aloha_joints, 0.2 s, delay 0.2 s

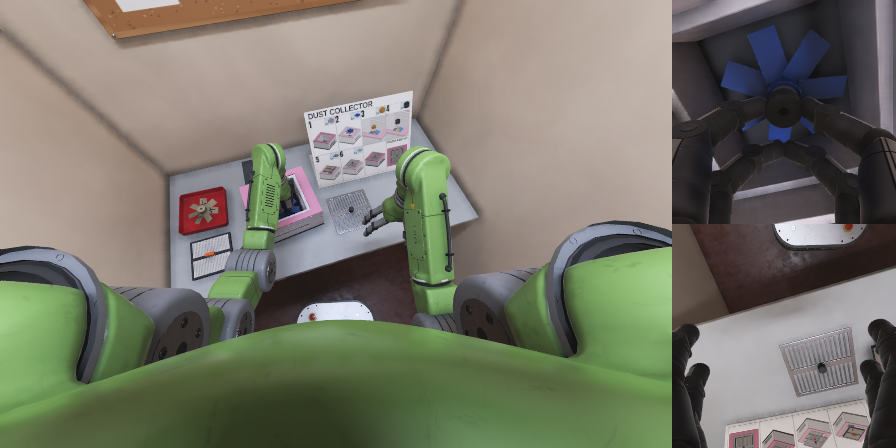R joints -5 -57 89 86 105 165 20, 347 -175 1032, 0 0 -100, 0 100 0, 126, tips 18 -74 147, 18 74 147, -18 74 147, -18 -74 147. L joints -4 4 31 67 134 128 -37, 526 166 878, 0 0 -100, 100 7 0, 21, tips 19 18 147, 18 -20 146, -18 -5 142, -18 6 142. Torso joints 800. Base. Camera 93 -3 1623, 41 -2 -91, -5 -100 0
[-0.073, 0.077, 0.534, 1.172, 2.344, 2.228, -0.654, 0.17, 0.019, 0.018, 0.147, 0.018, -0.020, 0.146, -0.018, -0.005, 0.142, -0.018, 0.006, 0.142, -0.084, -0.990, 1.560, 1.495, 1.828, 2.880, 0.341, 1.00, 0.018, -0.074, 0.147, 0.018, 0.074, 0.147, -0.018, 0.074, 0.147, -0.018, -0.074, 0.147, 0.800, 0.000, 0.000, 0.000]

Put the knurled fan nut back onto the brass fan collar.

[-0.061, -0.033, 0.667, 1.138, 2.360, 2.207, -1.558, 0.05, 0.019, -0.002, 0.139, 0.018, 0.009, 0.134, -0.018, 0.008, 0.135, -0.018, -0.007, 0.135, -0.085, -0.991, 1.559, 1.497, 1.828, 2.880, 0.342, 1.00, 0.018, -0.074, 0.147, 0.018, 0.074, 0.147, -0.018, 0.074, 0.147, -0.018, -0.074, 0.147, 0.800, 0.000, 0.000, 0.000]
